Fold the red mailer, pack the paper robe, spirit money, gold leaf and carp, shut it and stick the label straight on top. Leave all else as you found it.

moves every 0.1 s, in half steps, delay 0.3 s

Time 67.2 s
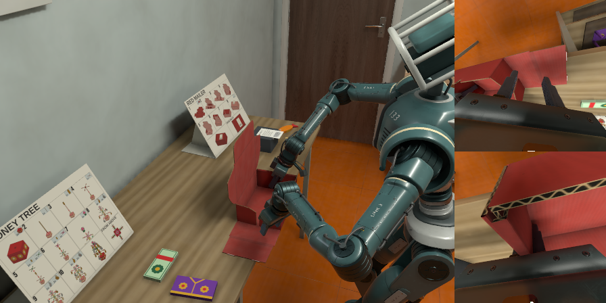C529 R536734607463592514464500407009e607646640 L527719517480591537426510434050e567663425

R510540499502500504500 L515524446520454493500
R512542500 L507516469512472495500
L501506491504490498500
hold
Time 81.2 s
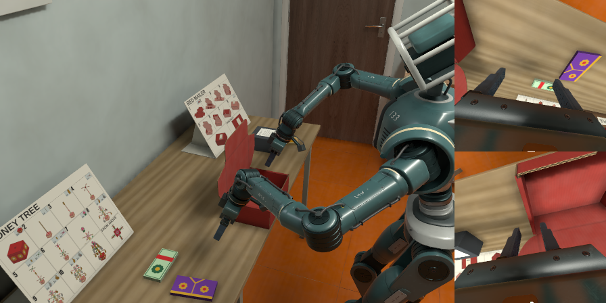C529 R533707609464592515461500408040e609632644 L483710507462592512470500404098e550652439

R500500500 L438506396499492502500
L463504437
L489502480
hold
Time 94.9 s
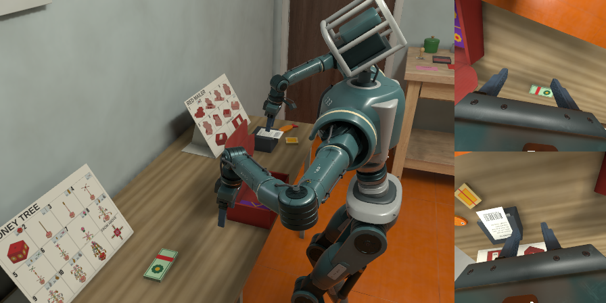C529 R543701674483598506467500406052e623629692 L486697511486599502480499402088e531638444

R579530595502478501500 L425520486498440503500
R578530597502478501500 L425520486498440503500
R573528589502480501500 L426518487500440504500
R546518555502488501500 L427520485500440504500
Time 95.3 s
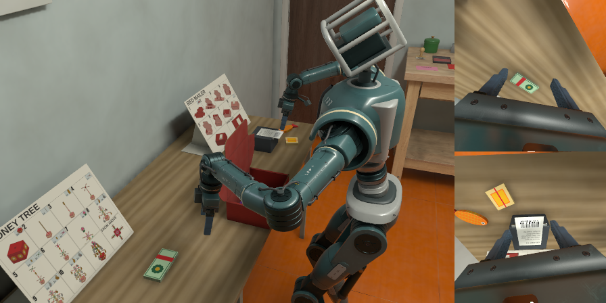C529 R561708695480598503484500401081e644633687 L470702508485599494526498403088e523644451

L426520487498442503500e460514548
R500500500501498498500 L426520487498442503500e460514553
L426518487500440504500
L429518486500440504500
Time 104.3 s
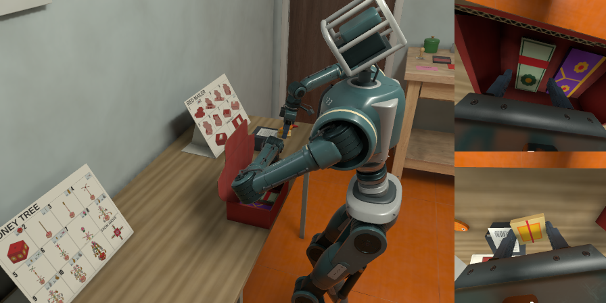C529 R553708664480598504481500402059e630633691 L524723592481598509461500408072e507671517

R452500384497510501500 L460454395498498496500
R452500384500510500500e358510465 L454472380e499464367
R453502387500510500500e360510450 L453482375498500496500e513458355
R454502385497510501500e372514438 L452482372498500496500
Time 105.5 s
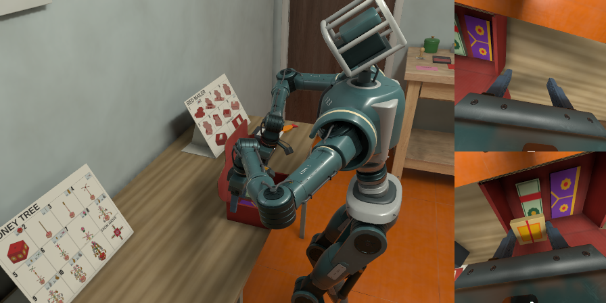C529 R523709592481598509461501408059e554641658 L497697522486599506461500408072e527639447

L497500498
hold
hold
hold
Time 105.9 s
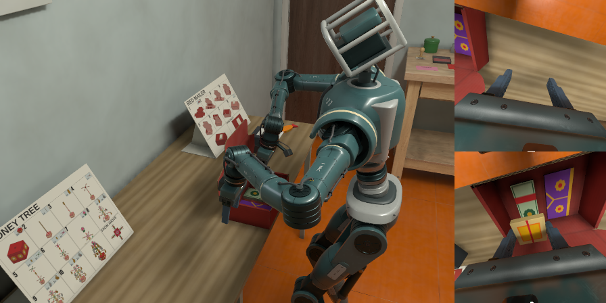C529 R523709592481598508461500408059e554641658 L493695512487599506461500408072e534635442

L502500501
hold
L502500501
hold
hold
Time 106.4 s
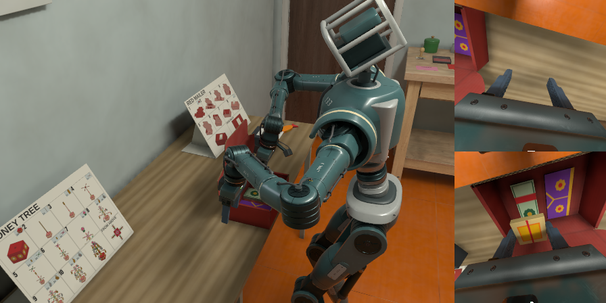C529 R523709592481598508461500408059e554641658 L494695512487599505462500408072e534635442

R500528500
R500556500
R500568500
R500566500
R500568500
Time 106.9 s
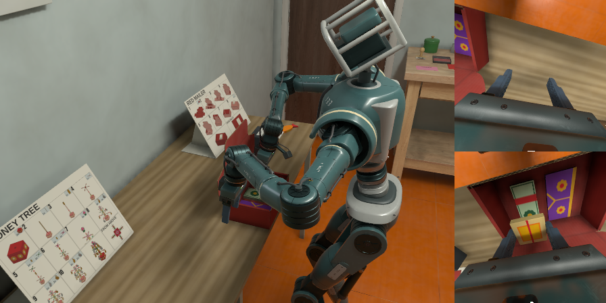C529 R523715592481598508461500408059e554645658 L494695512487599505461500408072e534635442

R502564501e503530490
R502546501
R500526500
R500512500
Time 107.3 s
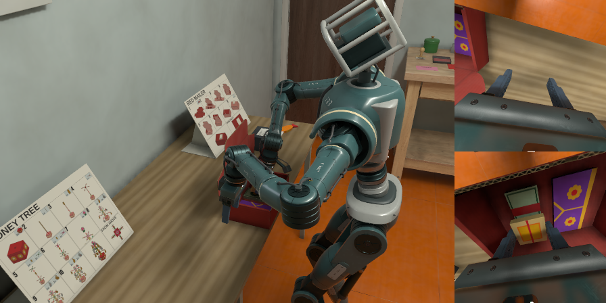C529 R523730592481598508461500408059e555653655 L494695512487599505461500408072e534635442

hold
hold
R500500500
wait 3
R500500500500500500514
hold
hold
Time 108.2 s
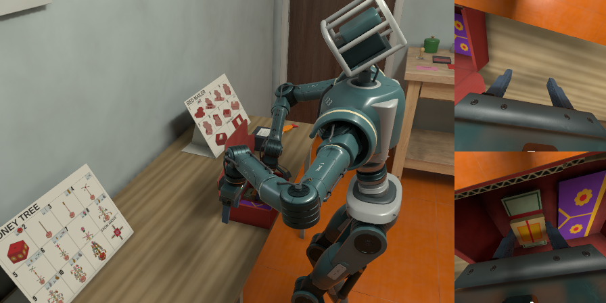C529 R523733592481598508461500408059e555655655 L494695512487599505461500408072e534635442

hold
hold
hold
R500488500
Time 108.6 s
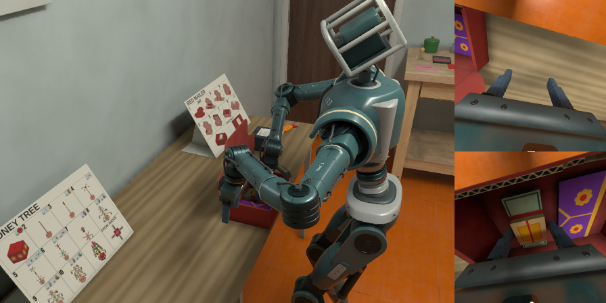C529 R523733592481598508461500408073e555655655 L494695512487599505461500408072e534635442

R500460500
R500428500
R500398500e494442515
R505396519501508498500e502436524
R518430564503524499500
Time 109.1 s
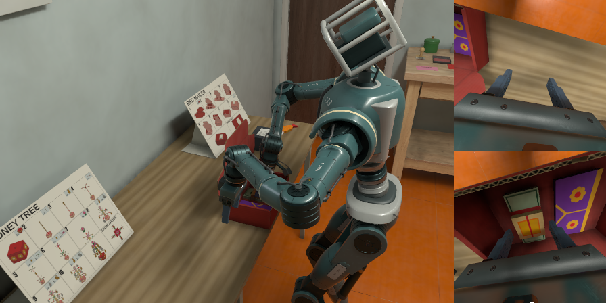C529 R523724592480598508461500408073e555650657 L494695512487599505461500408072e534635442

R530468606504536500500
R535492625506544501500
R536500628506546501500e583488576
R539504627507546500500e587484570
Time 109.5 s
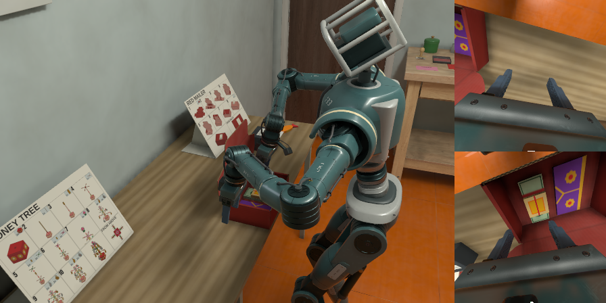C529 R527708605482598513447501415073e561641667 L494695512487599505461500408072e534635442

R539502627507546500500e592488561
R539504627506544501500e597490552
R539504627506544501500 L500500500
R537502626507546500500
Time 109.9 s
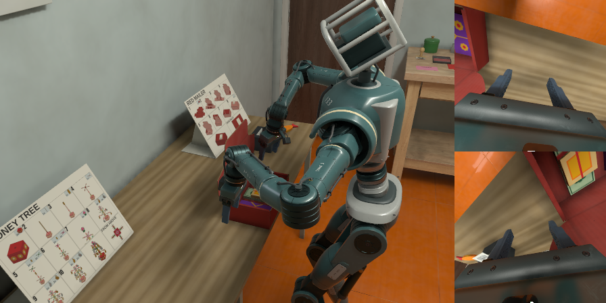C529 R536709633487597523421504439073e581638683 L494695512487599505461500408072e534635442

R537502626507546500500
R539502627506546501500
R540502626506546501500e575488511
R540502626506544501500
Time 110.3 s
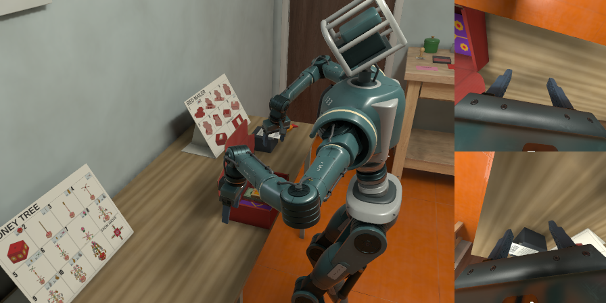C529 R544709661496595530405505470073e602637690 L494695512487599505461500408072e534635442

R538502625506544501500
R540504626507546500500
R538502625509546501500
R539500623508544502500
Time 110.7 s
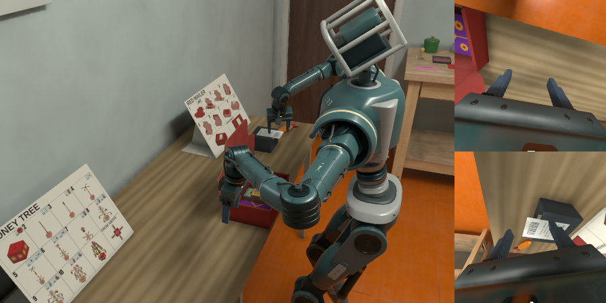C529 R553710689506594533400505505073e618635692 L494695512487599505461500408072e534635442

R539502623506544501500e509492501
R539502623506544501500
R537500622506544501500
R539502623507544500500
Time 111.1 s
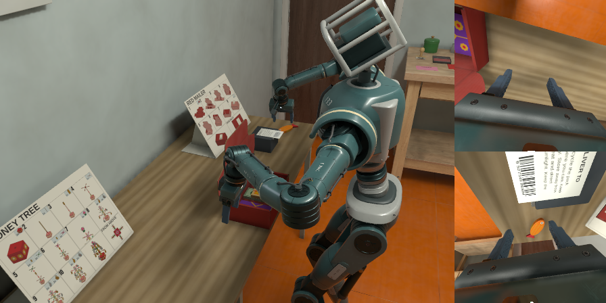C529 R562710716518593533408503539073e623635692 L494695512487599505461500408072e534635442

R531502602507538500500
R513500552504520500500
R502500513
R498500499502498501500
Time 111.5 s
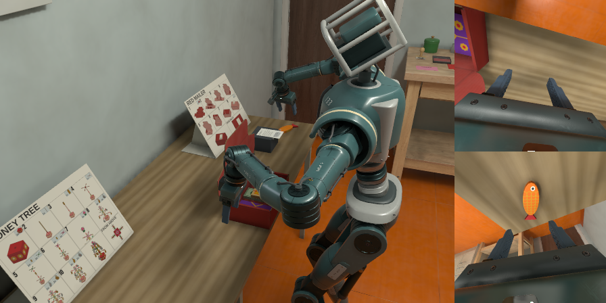C529 R571711742528591529426501567073e618636692 L494695512487599505461500408072e534635442

R498500499
R497512498500504500500
R493540489500514500500
R491566483500518500500
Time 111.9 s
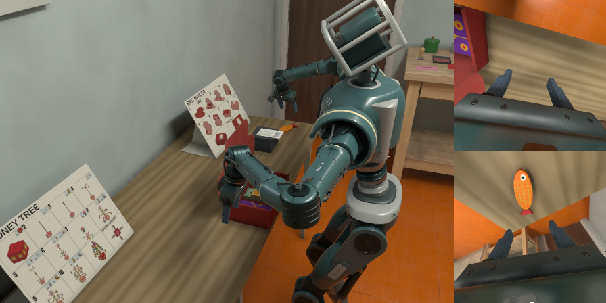C529 R571711744528591530427500568073e617636692 L494695512487599505461500408072e534635442

R493572489500516500500
R495570492500512500500
R499570495e468524491
R499562497
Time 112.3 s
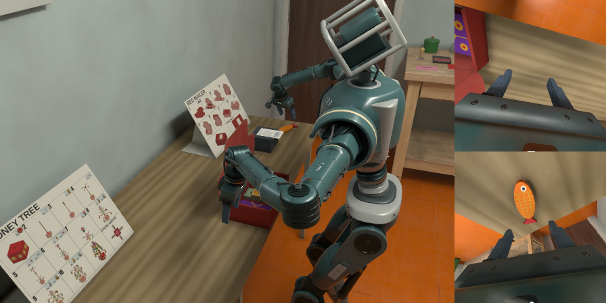C529 R570723741531591526435500576073e611641691 L494695512487599505461500408072e534635442

R500542500
R500522500
R500508500
hold
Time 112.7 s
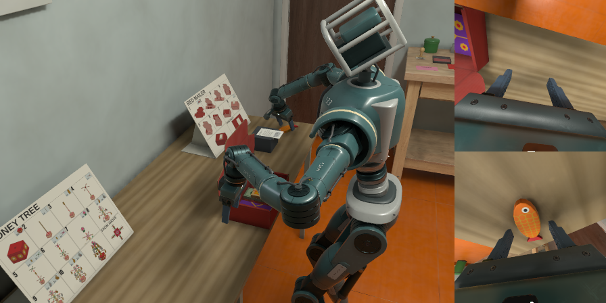C529 R569736741532591525437500578073e604647689 L494695512487599505461500408072e534635442

hold
R500502500500500500495
hold
hold
R500502500500500500495
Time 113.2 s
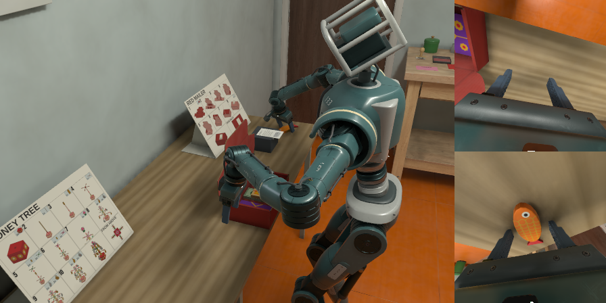C529 R569737741532591526437500578071e604648689 L494695512487599505461500408072e534635442

hold
R500502500500500500495
hold
R500502500500500500495
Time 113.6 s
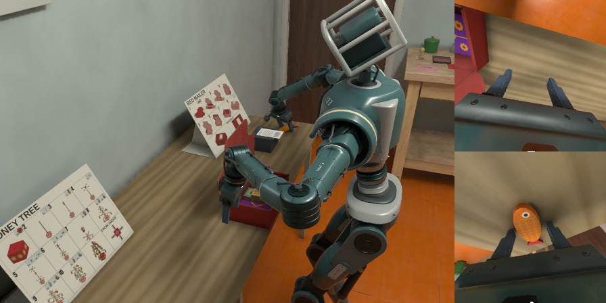C529 R569737741532591526437500578064e604648689 L494695512487599505461500408072e534635442

hold
R500502500499500502495
hold
R499502502500500500495
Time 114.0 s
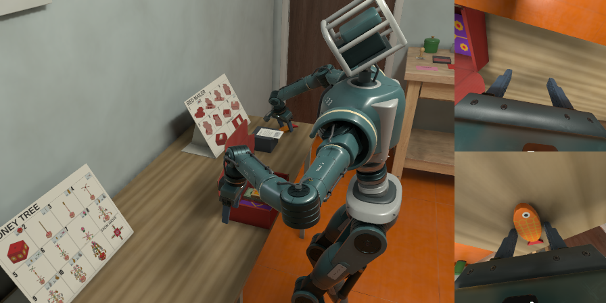C529 R569737740532591526437500578055e604648689 L494695512487599505461500408072e534635442

hold
R501502503502500501495
hold
R501502503500500500495
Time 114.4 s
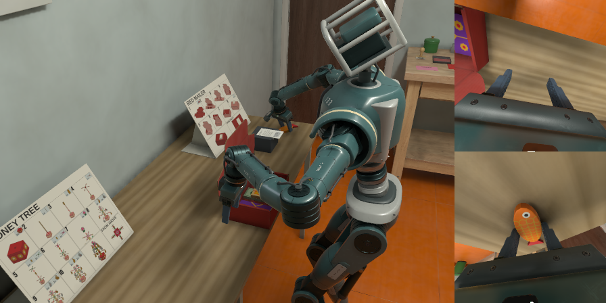C529 R569737740532591525437500578046e604648689 L494695512487599505461500408072e534635442

hold
R500502500
hold
hold
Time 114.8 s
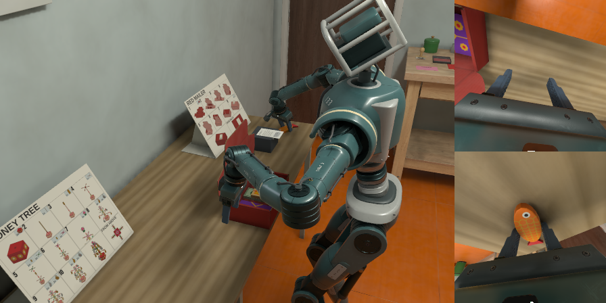C529 R569737741532591525437500578044e604648689 L494695512487599505461500408072e534635442

R500478500
R500450500
R500420500
R500402500
R499394502
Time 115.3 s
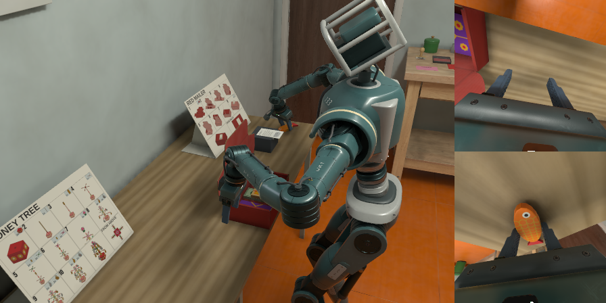C529 R569731741531591526437500578044e607645690 L494695512487599505461500408072e534635442

R500402500
R500440500
hold
R500500500
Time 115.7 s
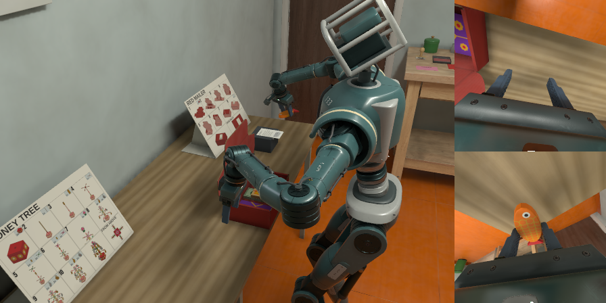C529 R569709741531592526437499578044e615637692 L494695512487599505461500408072e534635442

hold
B499500500
B493502500
B480505500
B466509500
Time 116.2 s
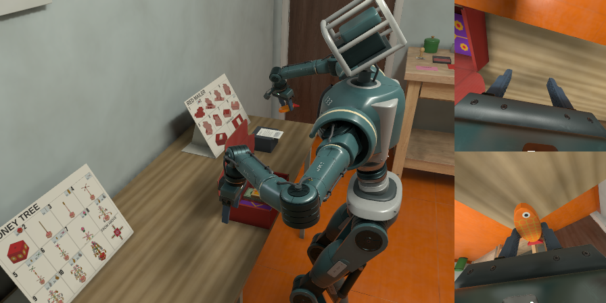C529 R569707740532591526437500578044e615636692 L494695512487599505461500408072e534635442

B455512500
B448513501
R500500500 B444514501
B444514500
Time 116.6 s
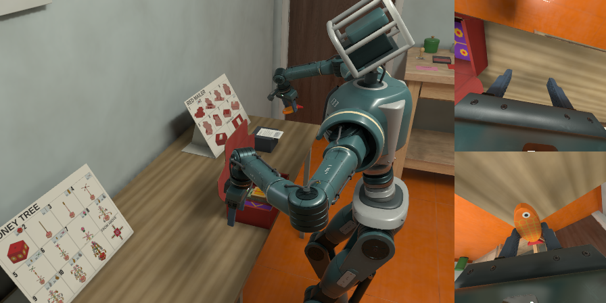C529 R578707734532591525437500578044e626636683 L502695506487599505461500408072e545635434

B447514500
B454512500
B465509500
B478505500
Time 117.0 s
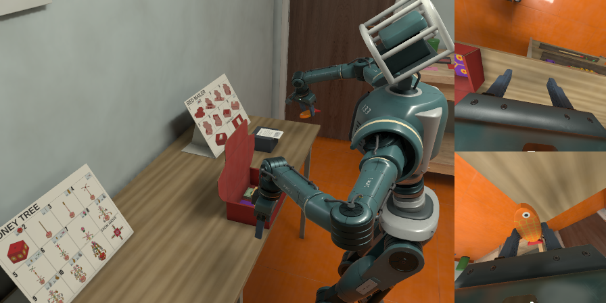C529 R598707719531591526437500578044e646636668 L523695490487599505462500408072e565635418

hold
hold
hold
hold
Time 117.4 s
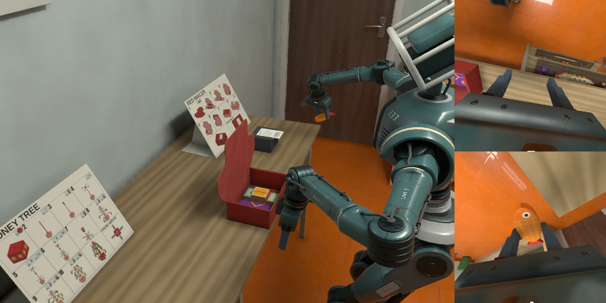C529 R610707710531591526437499578044e656636661 L535695481487599506462500408072e575635411

hold
hold
hold
R470500457500482500500
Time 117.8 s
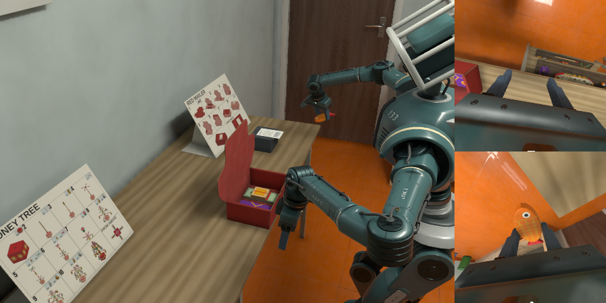C529 R609707710531591526437500578044e655636662 L534695482487599505462500408072e574635412

R440500413500462500500
R428500397500456500500
R429502396498456499500
R429502396498456499500e470494499
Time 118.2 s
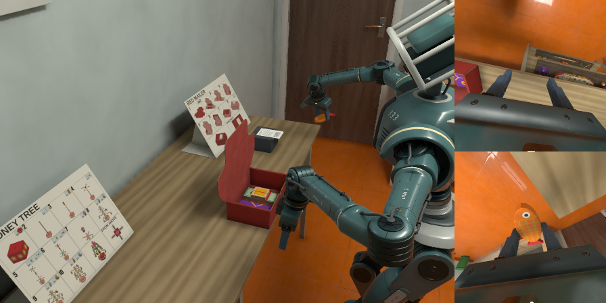C529 R604707704529591529430500571044e656636662 L534695482487599505462500408072e574635412

R428502397500456500500
R428500397500456500500
R429502396498456499500
R429502396497456501500
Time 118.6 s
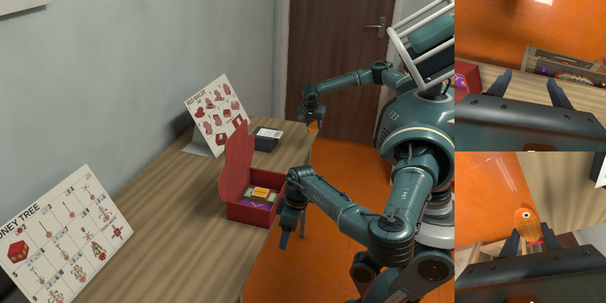C529 R589707681518591537410500543044e650635661 L534695482487599505462500408072e574635412

R429500396499456502500e439502485
R429500396500456500500e429498479
R427502395500456500500e429504475
R427502395498454499500e428508469
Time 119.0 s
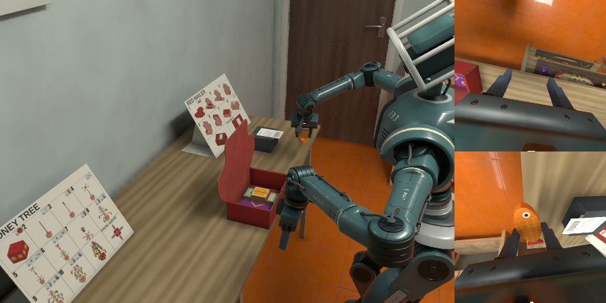C529 R573707658504591541401500510044e637637659 L534695482487599505462500408072e574635412

R429502396498456499500e426504464
R429500396499456502500e428500460
R428498393499456502500
R430500394500456500500
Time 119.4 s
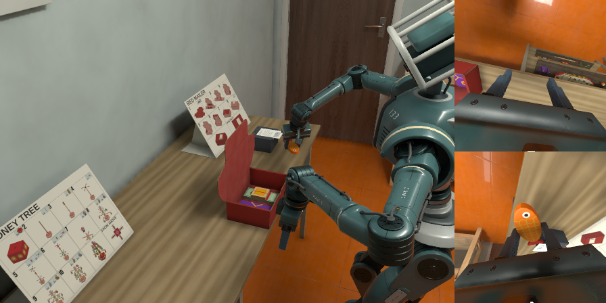C529 R557708635491591539403501476044e620638652 L534695482487599505462500408072e574635412

R430500394500456500500
R430502394499456502500e437504437
R431500392499456502500e443500436
R431500392499456502500e446504431
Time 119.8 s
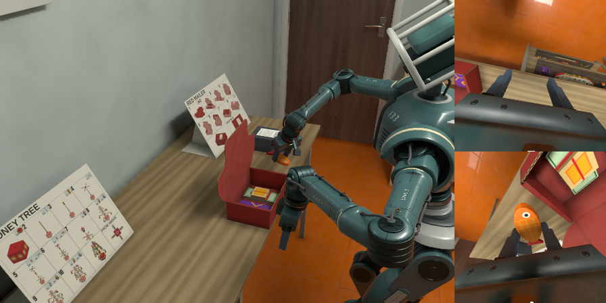C529 R541708611478591534417501445044e604639640 L534695482487599505462500408072e574635412

R431500392500456500500e450506427
R429500391500454500500e455504423
R436500400499458502500
R462500438499474502500
